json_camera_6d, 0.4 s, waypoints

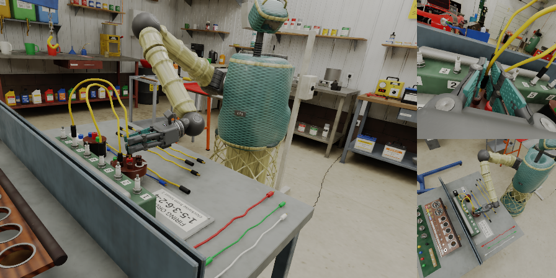R -234 13 811, -77 28 -57, -64 -34 69, 12. Base. Camera 467, 11 -93 -34
{"arm": {"position": [-0.234, 0.013, 0.811], "rotation": [-0.003, -0.897, -0.441, -0.635, -0.339, 0.694], "gripper": 0.012}, "base": [0.000, 0.000, 0.000]}

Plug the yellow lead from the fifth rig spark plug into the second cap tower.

{"arm": {"position": [-0.231, 0.025, 0.819], "rotation": [0.064, -0.918, -0.392, -0.634, -0.341, 0.694], "gripper": 0.000}, "base": [0.000, 0.000, 0.000]}
